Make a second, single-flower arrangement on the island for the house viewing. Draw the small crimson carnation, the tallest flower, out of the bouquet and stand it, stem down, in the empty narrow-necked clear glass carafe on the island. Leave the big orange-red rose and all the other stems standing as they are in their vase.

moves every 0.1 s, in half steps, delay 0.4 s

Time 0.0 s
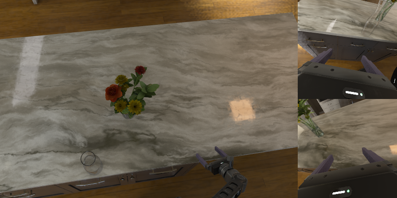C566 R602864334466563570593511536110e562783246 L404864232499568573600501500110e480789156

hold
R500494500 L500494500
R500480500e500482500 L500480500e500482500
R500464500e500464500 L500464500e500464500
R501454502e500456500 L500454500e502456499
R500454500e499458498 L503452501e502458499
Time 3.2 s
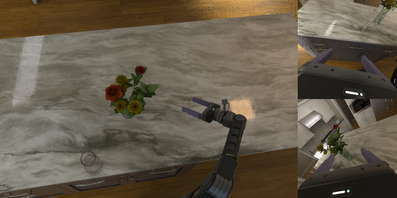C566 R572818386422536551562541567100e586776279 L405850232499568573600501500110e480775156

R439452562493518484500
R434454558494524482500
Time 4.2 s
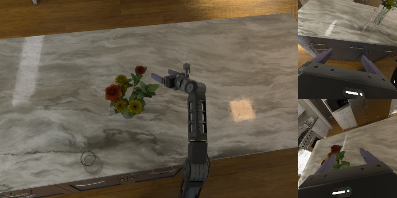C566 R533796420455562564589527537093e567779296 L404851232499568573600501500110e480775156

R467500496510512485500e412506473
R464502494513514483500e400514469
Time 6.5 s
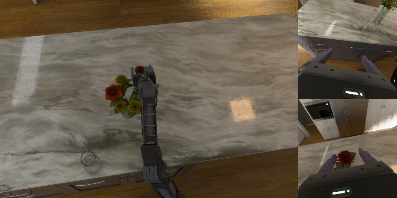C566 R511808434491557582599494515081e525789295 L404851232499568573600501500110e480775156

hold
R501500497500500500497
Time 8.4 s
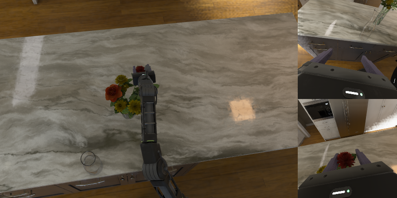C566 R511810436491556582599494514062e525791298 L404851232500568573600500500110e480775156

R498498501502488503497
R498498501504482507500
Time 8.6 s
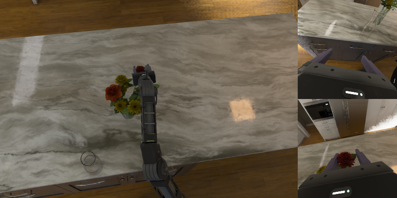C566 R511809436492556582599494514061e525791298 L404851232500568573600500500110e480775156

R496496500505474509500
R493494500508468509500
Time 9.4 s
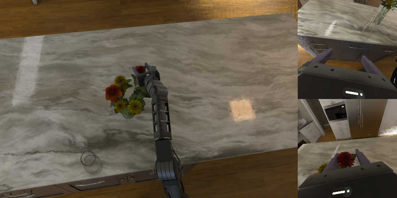C566 R508809436466550580592501539060e540784298 L404851232500568574600500500110e480775156

R492492495511464510500
R492490495511464510500
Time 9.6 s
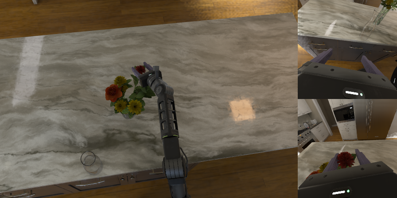C566 R507809436454546576586503551060e546783300 L404851232500568573600500500110e480775156

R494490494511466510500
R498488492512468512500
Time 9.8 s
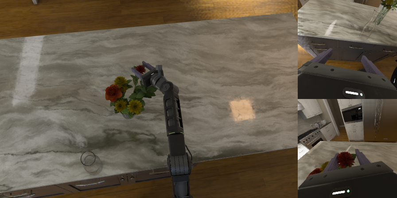C566 R506808436442541570579505561060e551785304 L404851232500568573600500500110e480775156

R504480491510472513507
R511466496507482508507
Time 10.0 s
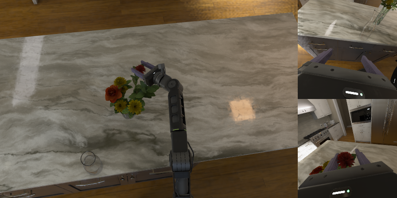C566 R505807436432537563570506571060e553788308 L404851232500568573600500500110e480775156

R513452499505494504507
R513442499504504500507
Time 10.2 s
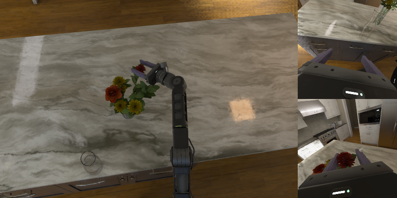C566 R504806436423532555560505580062e555793314 L404851232500568573600500500110e480775156

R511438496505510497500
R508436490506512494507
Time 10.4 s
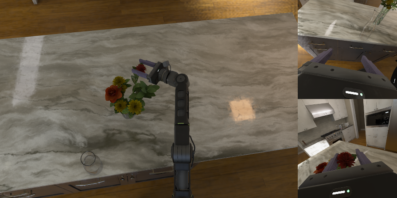C566 R504804435416527548551504586063e557798319 L404851232500568573600500500110e480775156

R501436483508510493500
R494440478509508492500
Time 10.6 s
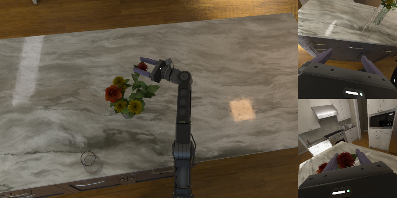C566 R506800435415525546548504588064e559803322 L404851232500568573600501500110e480775156

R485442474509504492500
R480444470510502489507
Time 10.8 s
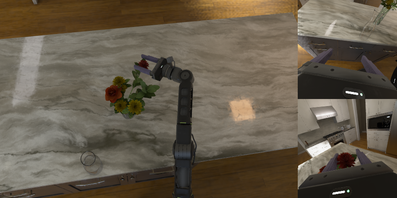C566 R507793435417525549551501586064e559801321 L404851232499568573600501500110e480775156

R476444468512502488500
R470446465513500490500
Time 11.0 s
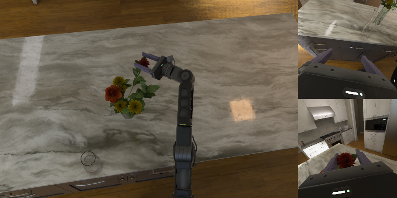C566 R507786434419526553554498584063e559798318 L404851232499568573600501500110e480775156

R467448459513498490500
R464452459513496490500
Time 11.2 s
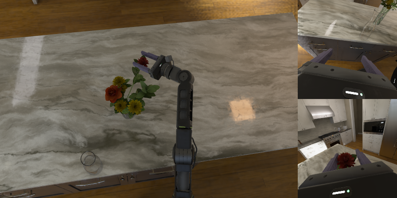C566 R505780431421526555556493583062e558795316 L404851232499568573600501500110e480775156

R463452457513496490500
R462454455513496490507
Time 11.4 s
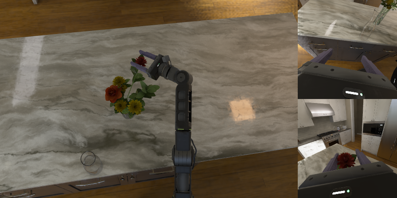C566 R502774428423528557556487582062e556792313 L404851232499568573600501500110e480775156

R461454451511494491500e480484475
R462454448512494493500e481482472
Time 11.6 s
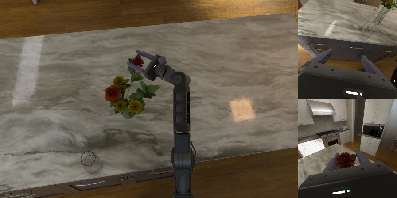C566 R498769424423528558555481582061e555789310 L404851232499568573600501500110e480775156

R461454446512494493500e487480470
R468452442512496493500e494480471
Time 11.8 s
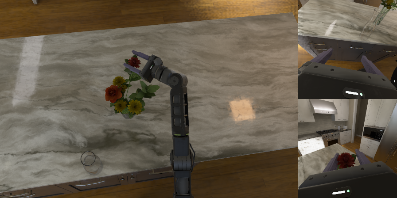C566 R494764420424528558552475581061e553787308 L404851232499568573600501500110e480775156

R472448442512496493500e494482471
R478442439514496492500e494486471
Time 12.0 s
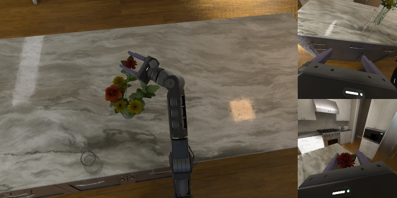C566 R490759415423528558550469581060e551785305 L404851232499568573600501500110e480775156

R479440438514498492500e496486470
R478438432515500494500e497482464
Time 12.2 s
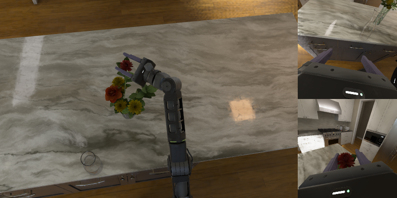C566 R485754409423528558547464580060e550783302 L404851232499568573600501500110e480775156

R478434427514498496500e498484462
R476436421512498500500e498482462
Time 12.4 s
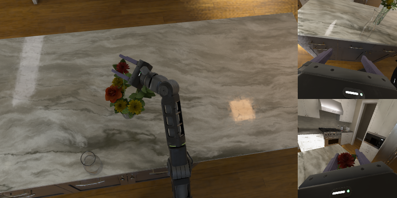C566 R482748403423527558545459579060e549781298 L404851232500568573600500500110e480775156

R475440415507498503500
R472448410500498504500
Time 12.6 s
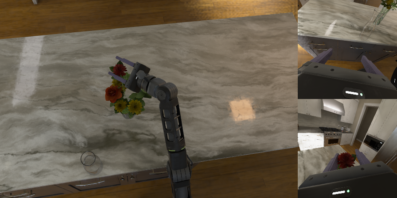C566 R479742396423526559543453577060e549779295 L404851232500568573600501500110e480775156

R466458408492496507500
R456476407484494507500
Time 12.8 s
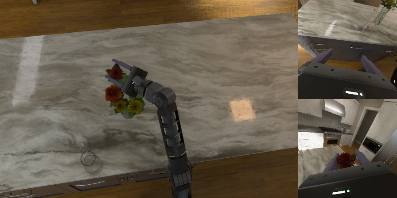C566 R476735389424524560542448575060e549777291 L404851232500568573600500500110e480775156

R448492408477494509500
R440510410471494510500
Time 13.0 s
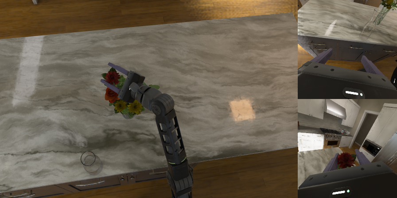C566 R473728379423522560542447573060e549775286 L404851232500568573600500500110e480775156

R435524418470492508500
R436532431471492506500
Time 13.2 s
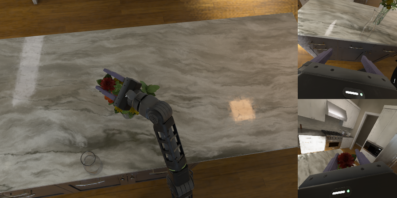C566 R469723369422521559542449575060e548774282 L404851232500568573600500500110e480775156

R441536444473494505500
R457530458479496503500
